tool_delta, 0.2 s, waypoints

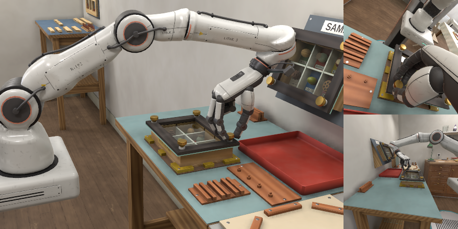R 179 463 1160, 0 100 0, -99 0 -16, 16, tips 21 49 176, 34 87 178, 9 86 177, -14 60 80, -31 59 72. Base. Camera 555, 0 33 94, 100 -1 0

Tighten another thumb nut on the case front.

R500500499500498529486t502519493i498489496m500493497r500501499l501499500 B500500500
